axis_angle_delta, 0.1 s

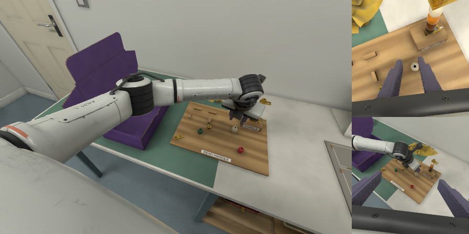R 397 -169 428, 57 52 -64, 61 -79 -9, 128. L 640 -8 86, 45 -6 -89, -14 -99 0, 35. Base. Head 27 47. Camera 141 36 556, 61 31 -73, 45 -89 0

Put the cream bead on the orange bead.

right position: 0.0 0.1 0.0; rotation: 0.59 -0.10 0.80 0.1
left position: 0.3 -0.6 -1.6; rotation: -0.05 -0.17 -0.98 4.1
base: 0.0 0.0 0.0
head: -0.1 0.0
